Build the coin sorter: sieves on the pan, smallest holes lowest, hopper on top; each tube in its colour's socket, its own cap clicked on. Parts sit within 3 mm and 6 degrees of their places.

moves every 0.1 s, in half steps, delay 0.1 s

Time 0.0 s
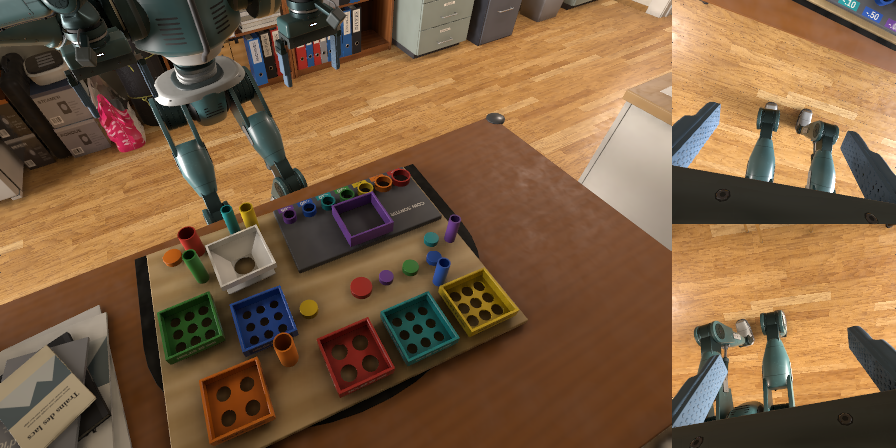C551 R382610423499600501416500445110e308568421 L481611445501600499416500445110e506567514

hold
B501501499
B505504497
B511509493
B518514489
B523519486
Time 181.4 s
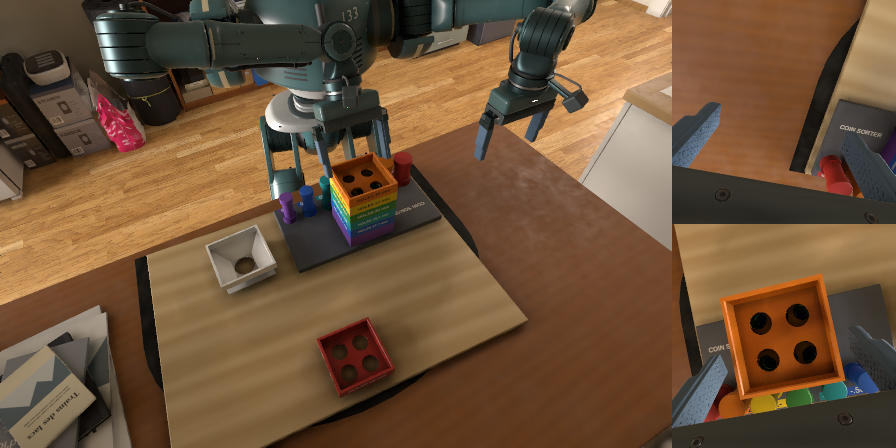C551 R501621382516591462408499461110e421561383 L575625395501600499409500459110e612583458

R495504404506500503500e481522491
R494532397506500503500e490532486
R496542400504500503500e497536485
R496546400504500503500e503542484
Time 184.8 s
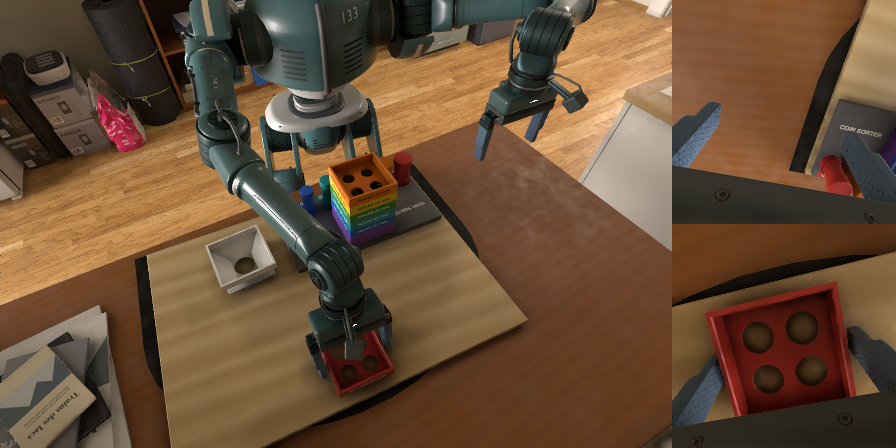C551 R498665308511597477408501460100e446601378 L575625395501600499409500459110e612583458

R500500500500500500460
R500494500500500500490
R502472502500500500490
R501446506500500500490
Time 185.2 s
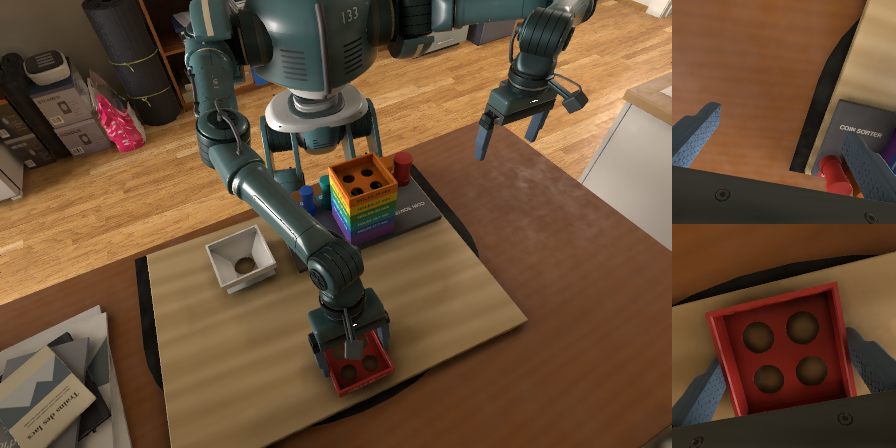C551 R498664308511597477408501460099e446600378 L575625395501600499409500459110e612583458

R503420519
R502406533
R505404554
R506416570
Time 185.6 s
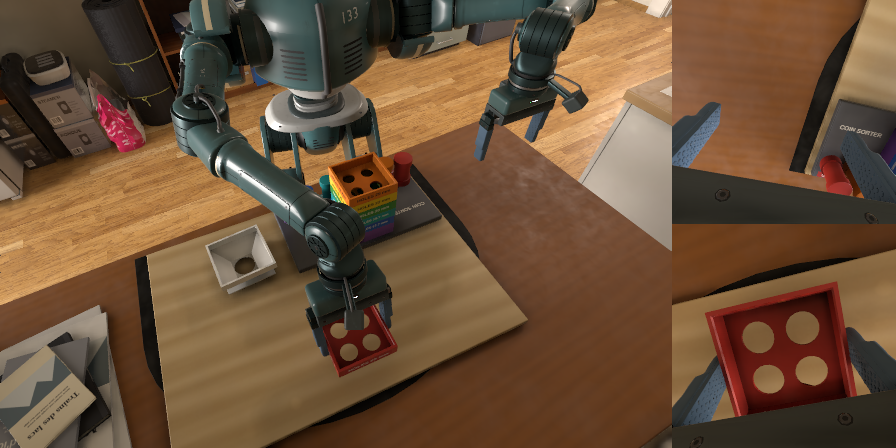C551 R499645314510597477408500460099e436588376 L575625395501600499409500459110e612583458

R507430585
R508440593
R507448597e462448509
R509450597e472452511
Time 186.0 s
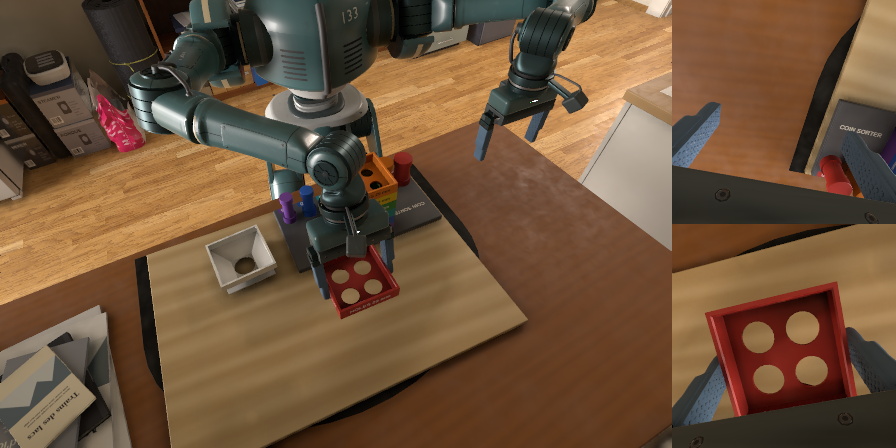C551 R500632332510597476408500460099e426577377 L575625395501600499409500459110e612583458

R508450601
R509450599
R509448599
R511450599
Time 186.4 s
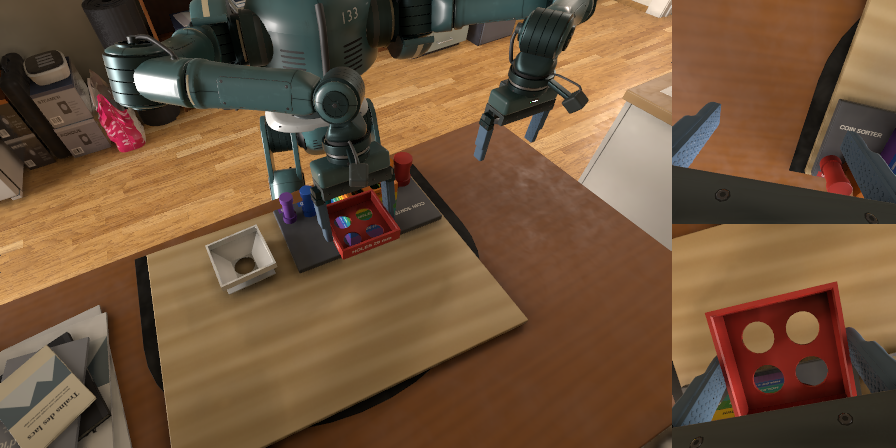C551 R501621353510597476408500460099e422569380 L575625395501600499409500459110e612583458

R510452601
R510462601
R510486601e510468514
R508518589
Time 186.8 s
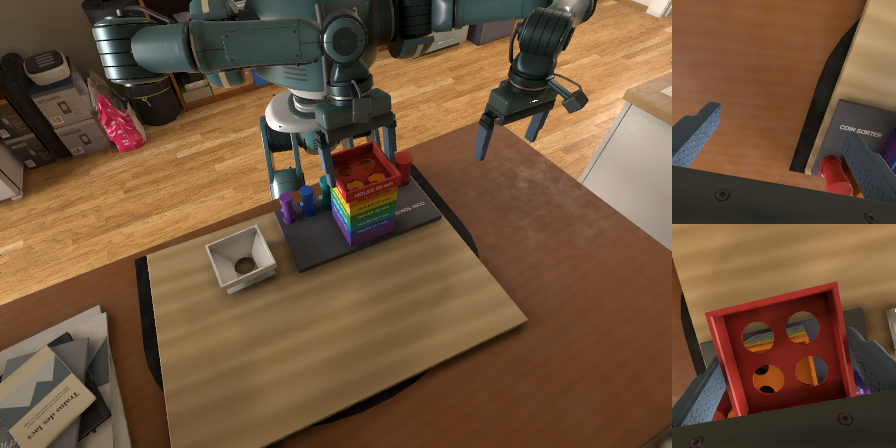C551 R503614374510597476408500460099e423562383 L575625395501600499409500459110e612583458

R506544560
R503554529
R501536508
R500514502
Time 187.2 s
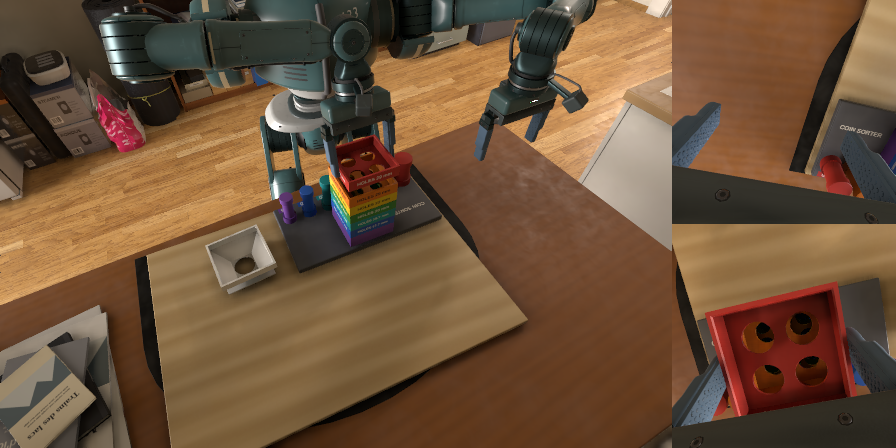C551 R504623382510597477408500460099e425563382 L575625395501600499409500459110e612583458

hold
hold
R500504498
R500508498
R498512500
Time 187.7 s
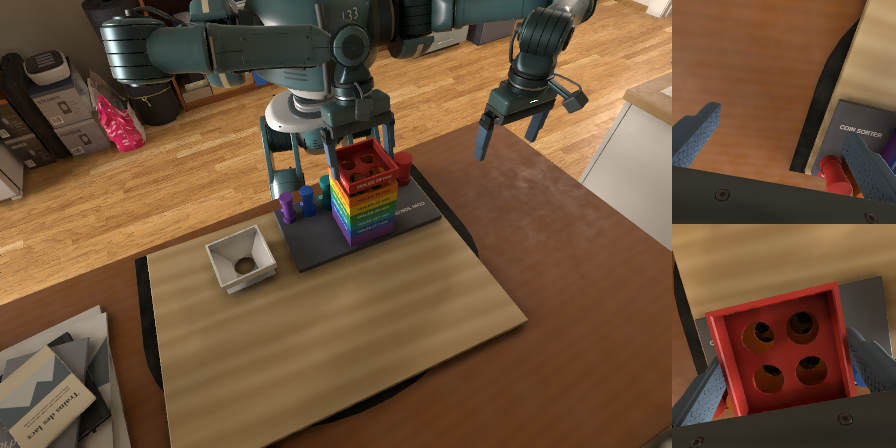C551 R504624382510597477408500460099e425564382 L575625395501600499409500459110e612583458

R500514500
R500512500
R500508500
R500504500
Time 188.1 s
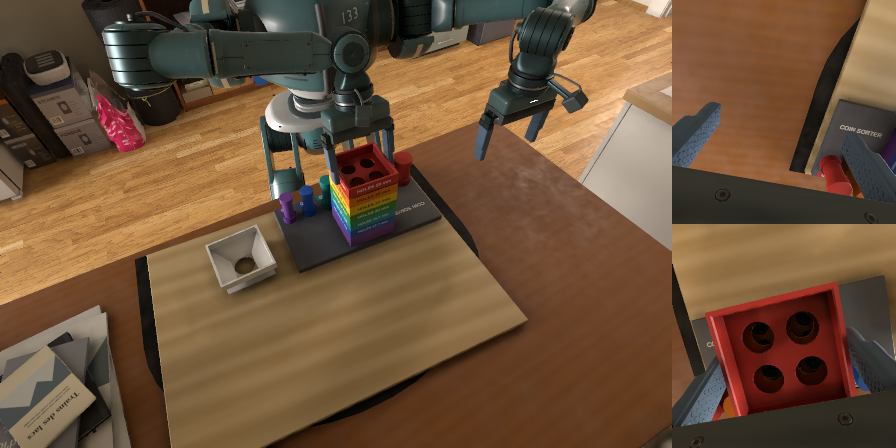C551 R504626382510597477408500460099e425565381 L575625395501600499409500459110e612583458

hold
hold
R500502500500500500511
hold
hold
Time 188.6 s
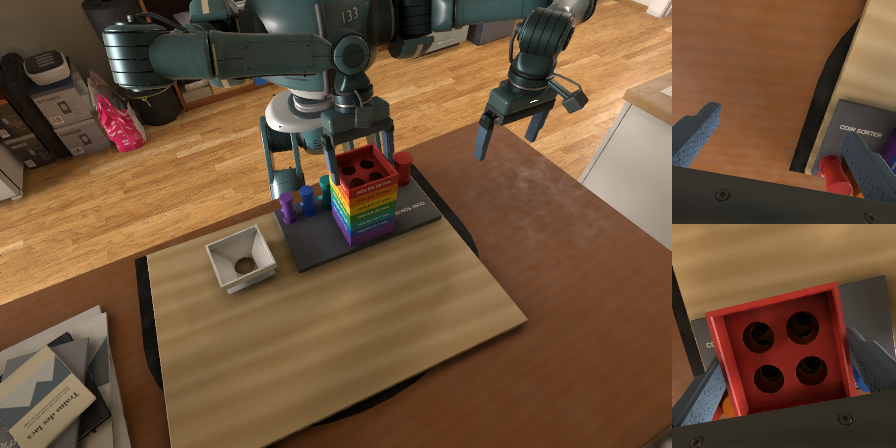C551 R504626382510597477408500460102e425565381 L575625395501600499409500459110e612583458

hold
R500484500
R500460500
R500454500
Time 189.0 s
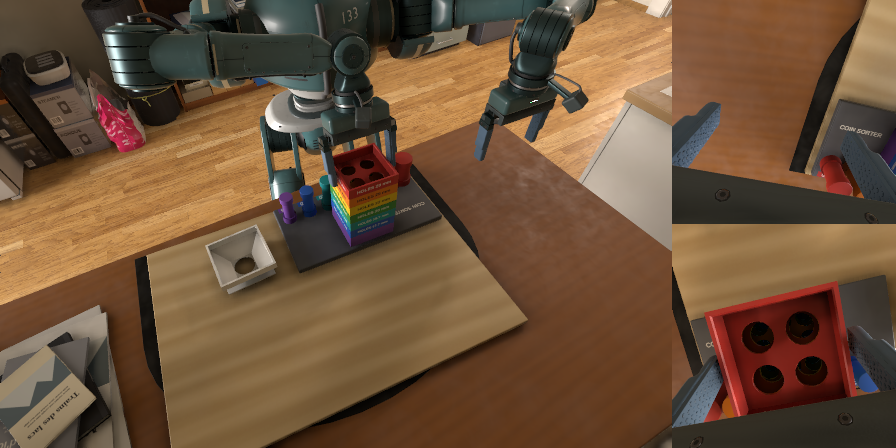C551 R504625381510597477408500460110e425564382 L575625395501600499409500459110e612583458

R500472500
hold
hold
hold
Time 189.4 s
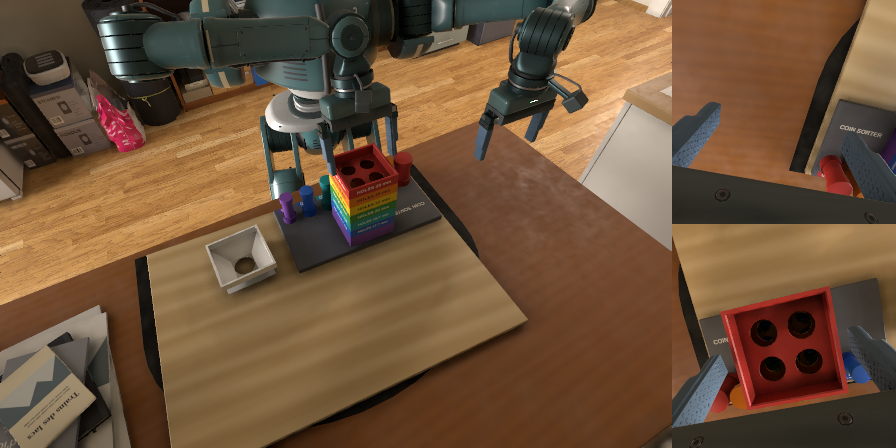C551 R504620381510597477408500460110e425562382 L575625395501600499409500459110e612583458

R485484495502500500460
R464470487504500503460
R435476476508498503460
R412492468513496506460e418512506
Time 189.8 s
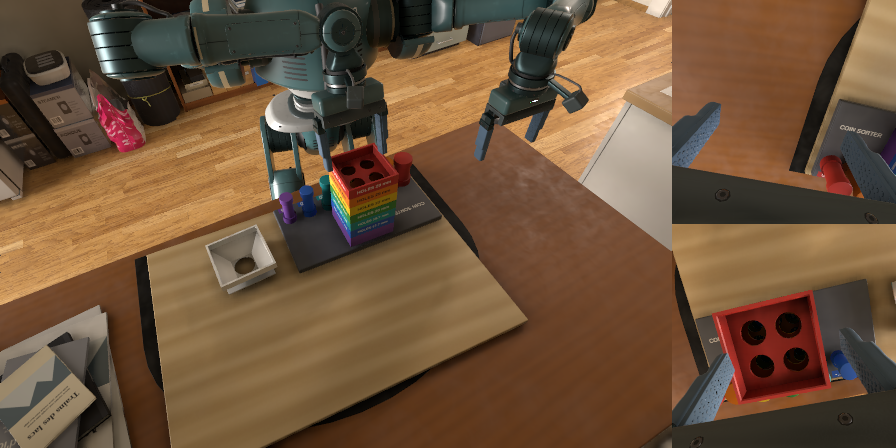C551 R497615379509597479408500460087e417562383 L575625395501600499409500459110e612583458

R401510464515496507460e409522508
R401518464513496506460e413528511
R399524464513496506460e416534513
R401526464515496507460
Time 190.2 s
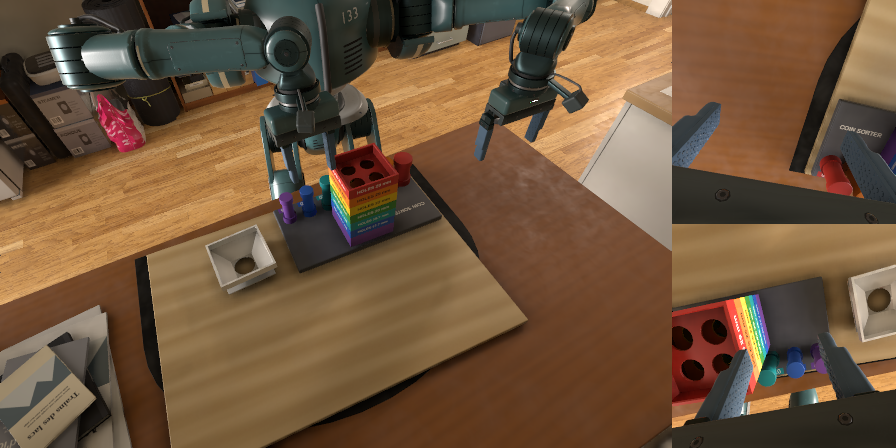C551 R476618372505599490410500457051e399568385 L575625395501600499409500459110e612583458

R403536464513496508463
R412550468511496508500
R427570475509496506500
R445586480508498503500
